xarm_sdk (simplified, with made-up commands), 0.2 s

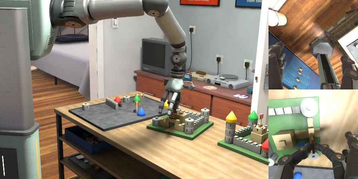R 166 -656 113, -7 6 -100, -88 48 9, 1, tips 0 -10 144, 23 79 145, 0 8 146, -23 78 145. L 499 252 424, 0 0 -100, 0 -100 0, 126, tips 0 76 145, 23 -74 147, 0 -74 147, -23 -74 147. Base. Camera -1348 -641 613, 96 10 -26, 11 -99 1
right.set_servo_cartesian([166.1, -656.4, 113.5, 174.7, 0.8, -118.6])
right.set_gripper_position(5)
right.move_thumb(0.0, -10.3, 144.1)
right.move_index(23.0, 79.0, 144.8)
right.move_middle(0.0, 8.1, 145.9)
right.move_ring(-23.0, 77.8, 144.7)
left.set_servo_cartesian([499.2, 252.4, 424.0, -180.0, 0.1, 0.0])
left.set_gripper_position(850)
left.move_thumb(0.0, 75.7, 144.9)
left.move_index(23.0, -74.0, 146.6)
left.move_middle(0.0, -74.0, 146.6)
left.move_ring(-23.0, -74.0, 146.5)
base.move(0.0, 0.0, 0.0)

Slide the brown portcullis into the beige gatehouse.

right.set_servo_cartesian([166.1, -656.5, 95.3, 174.8, 0.8, -118.6])
right.set_gripper_position(0)
right.move_thumb(0.0, -1.2, 139.9)
right.move_index(23.0, 78.7, 144.9)
right.move_middle(0.0, -6.8, 139.0)
right.move_ring(-23.0, 77.8, 144.6)
left.set_servo_cartesian([499.4, 252.1, 423.9, -180.0, 0.1, 0.1])
base.move(0.1, 0.1, 0.0)
